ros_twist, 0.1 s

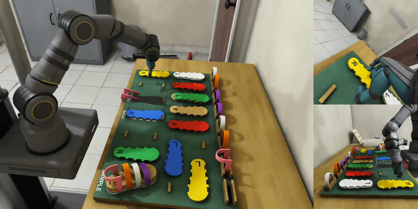R 359 446 53, -1 0 -100, 0 100 0, 31, tips 13 9 91, 13 69 92, 5 37 62. Base. Camera 488 -570 650, -8 79 -61, 99 10 1

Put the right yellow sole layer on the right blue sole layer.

twist: {linear: {x: 0.002, y: 0.043, z: -0.009}, angular: {x: 0.00, y: 0.00, z: 0.00}}
gripper: {position: 0.031}
thumb: {thumb_x: 0.000, thumb_y: 0.000, thumb_z: 0.000}
index: {index_x: 0.000, index_y: 0.000, index_z: 0.000}
middle: {middle_x: 0.000, middle_y: 0.000, middle_z: 0.000}
cmd_vel: {linear: {x: 0.000, y: 0.000}, angular: {z: 0.00}}
